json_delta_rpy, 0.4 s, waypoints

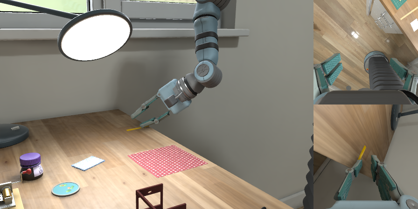R 35 -646 27, 0 -80 -60, 0 -60 80, 29. L 553 212 236, 0 0 -100, 0 -100 0, 120. Camera 873 -375 287, -94 -26 -24, -26 96 0

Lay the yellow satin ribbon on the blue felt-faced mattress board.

{"right": {"position": {"x": -8.3, "y": 10.8, "z": 10.2}, "rotation": {"roll": -1.1, "pitch": -0.3, "yaw": -2.8}, "grip": 0.28}, "left": {"position": {"x": -0.1, "y": 0.0, "z": 0.1}}}
